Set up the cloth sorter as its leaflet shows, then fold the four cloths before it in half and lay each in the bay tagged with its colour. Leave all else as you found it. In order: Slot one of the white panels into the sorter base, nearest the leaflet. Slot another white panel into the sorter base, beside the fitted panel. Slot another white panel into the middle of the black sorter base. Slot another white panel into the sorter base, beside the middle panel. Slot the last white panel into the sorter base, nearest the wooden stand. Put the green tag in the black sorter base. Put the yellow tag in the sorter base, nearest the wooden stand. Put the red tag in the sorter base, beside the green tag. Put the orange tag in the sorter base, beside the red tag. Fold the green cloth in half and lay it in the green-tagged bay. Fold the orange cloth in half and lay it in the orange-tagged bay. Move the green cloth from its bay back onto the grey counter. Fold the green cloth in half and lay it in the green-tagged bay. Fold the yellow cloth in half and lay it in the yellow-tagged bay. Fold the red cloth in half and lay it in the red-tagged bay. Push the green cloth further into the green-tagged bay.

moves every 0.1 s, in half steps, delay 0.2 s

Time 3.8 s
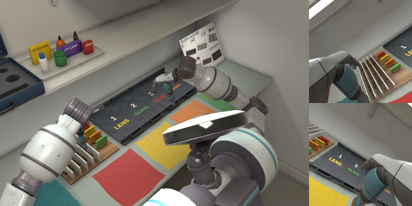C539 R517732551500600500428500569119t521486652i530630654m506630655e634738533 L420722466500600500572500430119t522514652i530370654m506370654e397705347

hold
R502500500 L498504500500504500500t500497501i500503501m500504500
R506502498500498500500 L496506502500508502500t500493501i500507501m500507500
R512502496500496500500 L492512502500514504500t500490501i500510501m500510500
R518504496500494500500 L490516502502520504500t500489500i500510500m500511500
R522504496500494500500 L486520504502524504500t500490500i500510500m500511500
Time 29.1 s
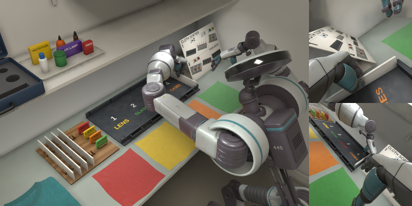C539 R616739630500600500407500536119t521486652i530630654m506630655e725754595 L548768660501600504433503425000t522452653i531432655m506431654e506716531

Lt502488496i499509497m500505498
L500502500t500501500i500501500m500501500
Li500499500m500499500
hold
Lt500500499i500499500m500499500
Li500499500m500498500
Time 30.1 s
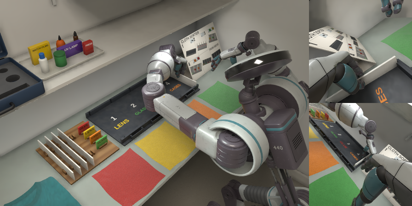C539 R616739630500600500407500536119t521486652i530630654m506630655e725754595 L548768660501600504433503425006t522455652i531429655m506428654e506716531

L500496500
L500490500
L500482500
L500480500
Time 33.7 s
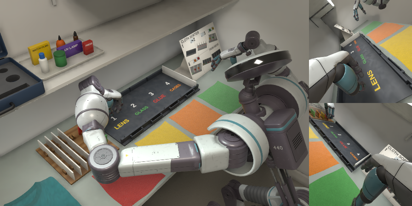C539 R616739630500600500407500536119t521486652i530630654m506630655e725754595 L450757546500600501434501425014t522459653i530424655m506425654e461714423

L429500422
L429500422
L429500422e506492466
L429500422e504486472
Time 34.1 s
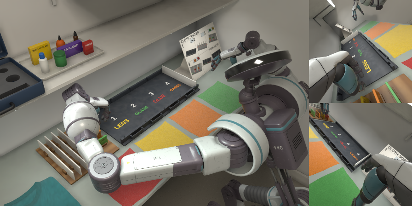C539 R616739630500600500407500536119t521486652i530630654m506630655e725754595 L435757529500600501434501425014t522459653i530424655m506425654e462714413

L429500422
L429500422
L432506428
L444514442
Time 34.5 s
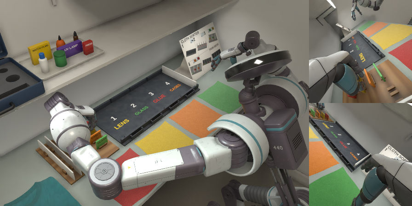C539 R616739630500600500407500536119t521486652i530630654m506630655e725754595 L420757512500600501434501425014t522459653i530424655m506425654e464712406

L462526460
L482534482e502502496
L494528496
L500514500
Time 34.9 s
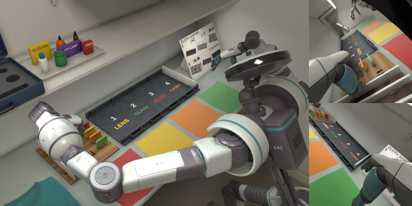C539 R616739630500600500407500536119t521486652i530630654m506630655e725754595 L409759498501600501434501425014t522459653i530424655m506425654e465714403

hold
hold
hold
L498502500
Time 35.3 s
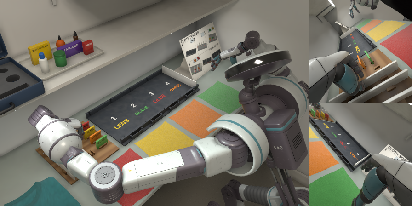C539 R616739630500600500407500536119t521486652i530630654m506630655e725754595 L408763498500600500434500425014t522459653i530424655m506425654e465714403

L498504500
L500508502
L500510500
L500512500
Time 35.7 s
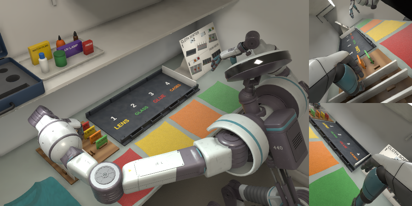C539 R616739630500600500407500536119t521486652i530630654m506630655e725754595 L408764498500600500434500425014t522459653i530424655m506425654e465714403

L500514500
L500514500
L498512500
L498508500
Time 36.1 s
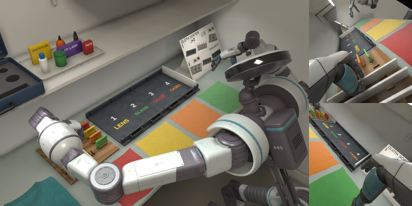C539 R616739630500600500407500536119t521486652i530630654m506630655e725754595 L408767498500600500434500425014t522459653i530424655m506425654e465715403

L500506500
hold
hold
hold
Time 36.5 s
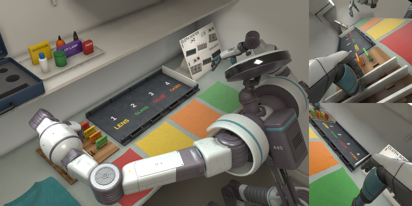C539 R616739630500600500407500536119t521486652i530630654m506630655e725754595 L408768498500600500434500425014t522459653i530424655m506425654e465715404

Lt499498500i500503500m500503500
Lt499496500i500505500m500505500
hold
Lt500496500i500505500m500505500
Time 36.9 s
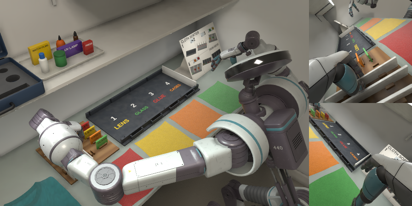C539 R616739630500600500407500536119t521486652i530630654m506630655e725754595 L408768498500600500434500425012t521459653i530426655m506426654e465715403

Lt500497500i500505500m500505500
Lt500497500i500505500m500505500
Lt501497499i500503499m500501499
Lt502487496i500507497m500503498
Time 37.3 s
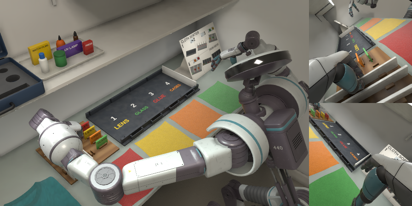C539 R616739630500600500407500536119t521486652i530630654m506630655e725754595 L408768498500600500434500425004t521456653i530431655m506432655e465715403

Lt503477491i500513494m500506496
Lt503475490i499515493m500508496
Li499516494m500509496
Li499516493
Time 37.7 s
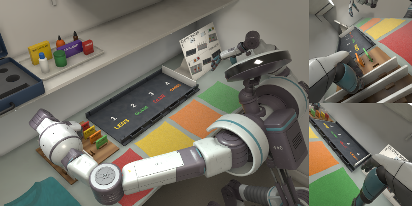C539 R616739630500600500407500536119t521486652i530630654m506630655e725754595 L408768498500600500434500425001t522453652i530433654m506432654e465715403

Lt503477491m501509496
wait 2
L500494500
L500488500
L500484500
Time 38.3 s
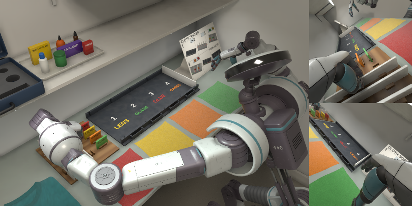C539 R616739630500600500407500536119t521486652i530630654m506630655e725754595 L408768498500600500434500425000t521453652i530433654m506432654e465716403

L500480500
L500464500
L500446500
L504430504e498472502
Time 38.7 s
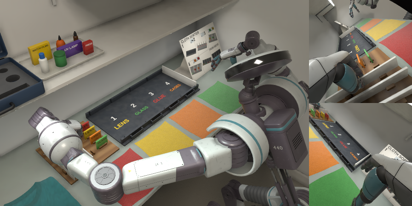C539 R616739630500600500407500536119t521486652i530630654m506630655e725754595 L408765498500600500434500425000t521453652i530433654m506432654e465715403

L512430512
L530454532498500500500
L548484554
L558500564
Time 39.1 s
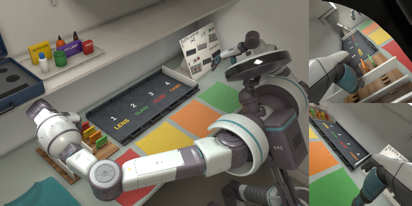C539 R616739630500600500407500536119t521486652i530630654m506630655e725754595 L409752499500600501434500425000t521453652i530433654m506432654e464710404

L558500564e496500516
L558500564e496498518
L558498564e496504522
L558500562e496506522
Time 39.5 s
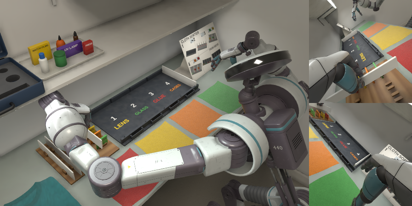C539 R616739630500600500407500536119t521486652i530630654m506630655e725754595 L419751511500600499434499425000t521453652i530433654m506432654e463710407

L558502564e496504524
L556502562e496504526
L558502562e496504530
L558502562e496504532
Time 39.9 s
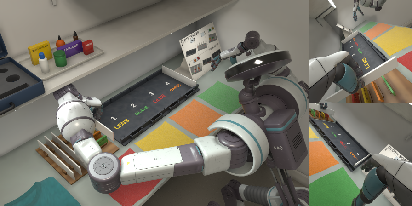C539 R616739630500600500407500536119t521486652i530630654m506630655e725754595 L431751525500600499434499425000t521453652i530433654m506432654e462711412

L558502564e496504534
L558502564e496504538
L558504562502500498500e496502540
L558502562
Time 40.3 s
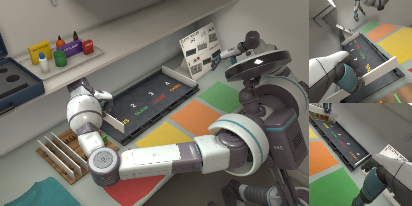C539 R616739630500600500407500536119t521486652i530630654m506630655e725754595 L443751539500600499434499425000t521453652i530433654m506432654e461712420

L558502562
L558502562502500500500
L558504564e500502546
L558504564e500496550
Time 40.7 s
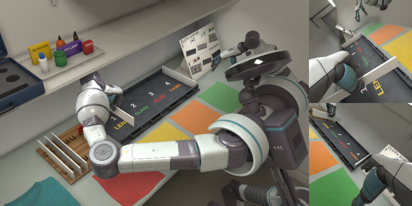C539 R616739630500600500407500536119t521486652i530630654m506630655e725754595 L455752553501600500434500425000t521453652i530433654m506432654e460712429

L556502562502500500500
L558504562
L558502564
L558502562502500500500e506500554
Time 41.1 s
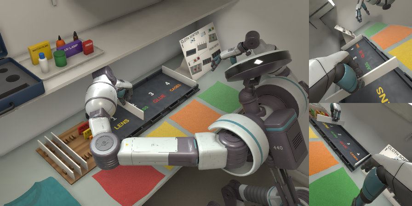C539 R616739630500600500407500536119t521486652i530630654m506630655e725754595 L467753567501600500434500425000t521453652i530433654m506432654e460713440

L556502562e508498554
L558502562e510500556
L558504562502500500500e510498556
L558504564e512500558
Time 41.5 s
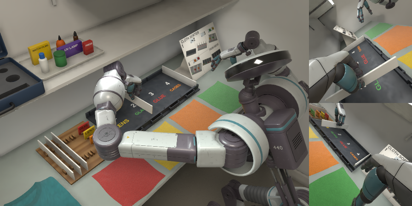C539 R616739630500600500407500536119t521486652i530630654m506630655e725754595 L478753580500600501434501425000t521453652i530433654m506432654e461713453

L558502564e516500562
L558500562502500498500e518502562
L558502562e518498558
L558504562502500500500e520498558
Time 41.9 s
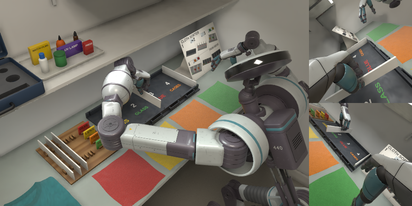C539 R616739630500600500407500536119t521486652i530630654m506630655e725754595 L490754594501600501434501425000t521453652i530433654m506432654e463713466

L558502564e524498562
L558502564e526498560
L558504562502500500500e528500562
L556504562e530500560
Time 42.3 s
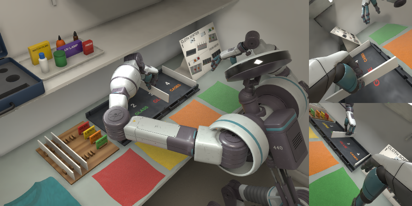C539 R616739630500600500407500536119t521486652i530630654m506630655e725754595 L502755608501600502434502425000t521453652i530433654m506432654e468712480

L556504560e532500558
L550508554502500500500e530500550
L542512546
L532514532
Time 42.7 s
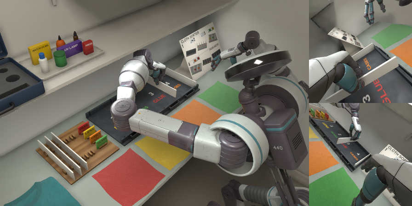C539 R616739630500600500407500536119t521486652i530630654m506630655e725754595 L514756622502600502434502425000t521453652i530433654m506432654e474712494

L522510522
L510506512
hold
hold
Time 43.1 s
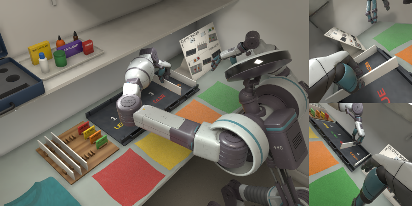C539 R616739630500600500407500536119t521486652i530630654m506630655e725754595 L521759630501600502434503425000t521453652i530433654m506432654e479713502

L500498498502500500500
hold
L500500500
hold
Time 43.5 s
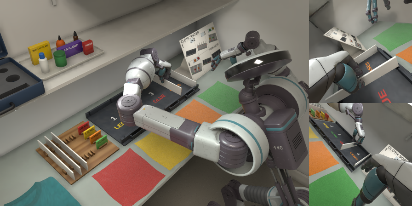C539 R616739630500600500407500536119t521486652i530630654m506630655e725754595 L521759630501600503434503425000t521453652i530433654m506432654e479714502

L502506502
L502510502
L502512500
L500510500
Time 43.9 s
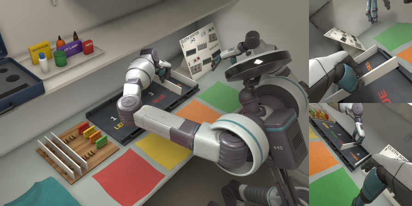C539 R616739630500600500407500536119t521486652i530630654m506630655e725754595 L521759630501600503434503425000t521453652i530433654m506432654e479714502

L500510500
L500510500
L500512500
L500510500
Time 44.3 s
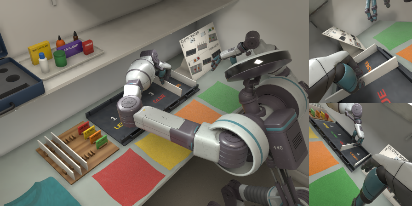C539 R616739630500600500407500536119t521486652i530630654m506630655e725754595 L522762630501600503434503425000t521453652i530433654m506432654e479716502

L500506500
hold
hold
hold
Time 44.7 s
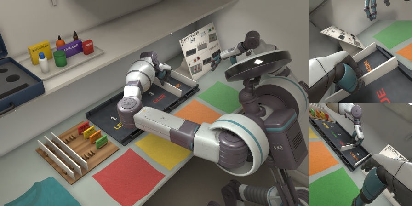C539 R616739630500600500407500536119t521486652i530630654m506630655e725754595 L522764630501600503434503425000t521453652i530433654m506432654e479717502

L500506500
L500512500t502477491i499515494m501510495
L500514500
L500512500
L500512500e498498496
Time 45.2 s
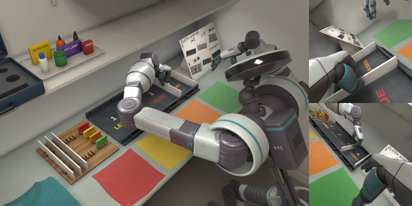C539 R616739630500600500407500536119t521486652i530630654m506630655e725754595 L522766630501600503434503425000t521453652i529433654m506432654e479718502

L500510500e498498496
L500506500
L500506500
L500504500
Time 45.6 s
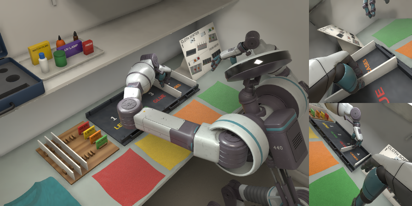C539 R616739630500600500407500536119t521486652i530630654m506630655e725754595 L522768630501600503434503425000t521453652i529433654m507432654e479718502

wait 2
L500506500
L500510500
L500514500
L500516500
L500520500
